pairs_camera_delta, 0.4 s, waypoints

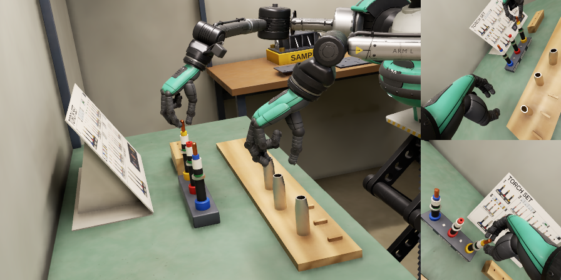R -69 -48 1248, 13 94 33, -92 24 -32, 12, tips 15 33 124, 24 60 125, 7 61 125, -10 40 66, -21 39 60. L 124 32 912, 13 94 32, 94 -1 -34, 34, tips 15 -22 124, 24 -71 125, 6 -71 125, -10 -40 66, -21 -39 59. Base. Camera 519, -12 -94 -32

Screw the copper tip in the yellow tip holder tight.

R: position x=-2 y=-1 z=+1 rotation rx=-6.0 ry=-42.9 rz=-15.0 grip=-2 thumb thumb_x=+0 thumb_y=+2 thumb_z=+0 index index_x=+0 index_y=-2 index_z=+0 middle middle_x=+0 middle_y=-3 middle_z=+0 ring ring_x=+0 ring_y=+0 ring_z=+0 little little_x=+1 little_y=+0 little_z=-1 | L: position x=+0 y=+1 z=+0 grip=+1 thumb thumb_x=+0 thumb_y=+0 thumb_z=+0 index index_x=+0 index_y=+0 index_z=+0 middle middle_x=+0 middle_y=+0 middle_z=+0 ring ring_x=+0 ring_y=-1 ring_z=+0 little little_x=+0 little_y=+0 little_z=-1 | base forward=+0 left=+0 turn_left=+0.0
